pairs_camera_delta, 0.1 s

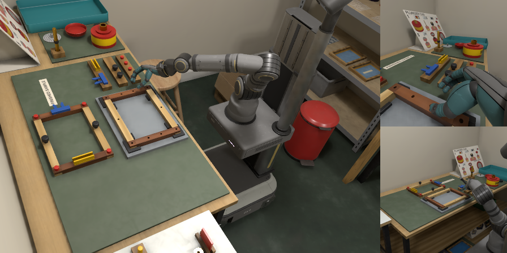R -215 -175 1418, -66 73 18, -57 -64 52, 33, tips 13 17 104, 20 63 105, 6 63 105. Base. Camera 985, 13 -69 -71

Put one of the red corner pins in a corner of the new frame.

position x=-3 y=-21 z=+8 rotation rx=+6.4 ry=-1.5 rz=-10.8 grip=+1 thumb thumb_x=+0 thumb_y=-1 thumb_z=+0 index index_x=+0 index_y=-1 index_z=+0 middle middle_x=+0 middle_y=-1 middle_z=+0
